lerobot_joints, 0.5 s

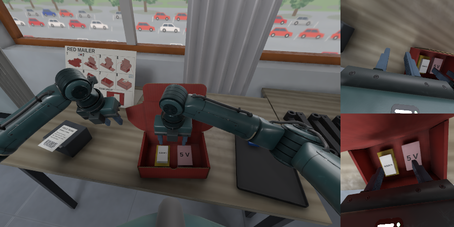R joints 64 14 -71 97 57 -101 77, 452 -8 107, 16 1 -99, -5 -100 -1, 69. L joints 51 44 -44 111 58 -94 49, 500 202 156, 35 -13 -93, -2 -99 13, 36. Torso joints 319. Base. Head 0 41. Camera 114 0 534, 75 0 -66, 0 -100 0
{"right_j1.pos": 64.2, "right_j2.pos": 14.5, "right_j3.pos": -71.0, "right_j4.pos": 97.4, "right_j5.pos": 56.8, "right_j6.pos": -101.2, "right_j7.pos": 76.8, "right_grip.pos": 63, "left_j1.pos": 50.8, "left_j2.pos": 44.1, "left_j3.pos": -44.3, "left_j4.pos": 111.0, "left_j5.pos": 57.5, "left_j6.pos": -94.3, "left_j7.pos": 48.7, "left_grip.pos": 33, "t1.pos": 318.7, "forward.pos": 0.0, "left.pos": 0.0, "turn_left.pos": 0.0, "pan.pos": 0.0, "tilt.pos": 41.3}

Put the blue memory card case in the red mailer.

{"right_j1.pos": 61.0, "right_j2.pos": 38.0, "right_j3.pos": -64.2, "right_j4.pos": 109.8, "right_j5.pos": 61.0, "right_j6.pos": -98.5, "right_j7.pos": 69.4, "right_grip.pos": 63, "left_j1.pos": 50.8, "left_j2.pos": 44.1, "left_j3.pos": -44.3, "left_j4.pos": 111.0, "left_j5.pos": 57.5, "left_j6.pos": -94.4, "left_j7.pos": 48.7, "left_grip.pos": 33, "t1.pos": 319.1, "forward.pos": -0.1, "left.pos": 0.2, "turn_left.pos": 0.0, "pan.pos": -0.1, "tilt.pos": 41.3}
